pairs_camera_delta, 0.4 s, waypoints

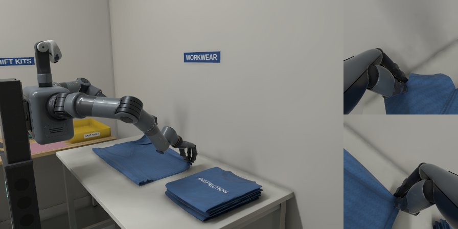R 94 243 1532, 21 93 30, 80 -34 50, 0, tips 16 36 124, 24 50 125, 6 53 126, -13 48 121. L -124 103 1943, 20 93 31, -79 34 -51, 0, tips 16 -38 124, 24 -52 125, 6 -51 125, -13 -48 121. Base. Camera 1405, -3 -98 -20

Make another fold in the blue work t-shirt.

R: position x=-39 y=-23 z=-31 rotation rx=+5.2 ry=+1.3 rz=-6.9 thumb thumb_x=+5 thumb_y=+33 thumb_z=-15 index index_x=-2 index_y=-19 index_z=-9 middle middle_x=+0 middle_y=-11 middle_z=-6 ring ring_x=+0 ring_y=+1 ring_z=+0 | L: position x=-77 y=-50 z=-65 rotation rx=+4.8 ry=+1.1 rz=-6.7 thumb thumb_x=+5 thumb_y=-34 thumb_z=-16 index index_x=-2 index_y=+20 index_z=-9 middle middle_x=+0 middle_y=+11 middle_z=-6 ring ring_x=-1 ring_y=+0 ring_z=+0
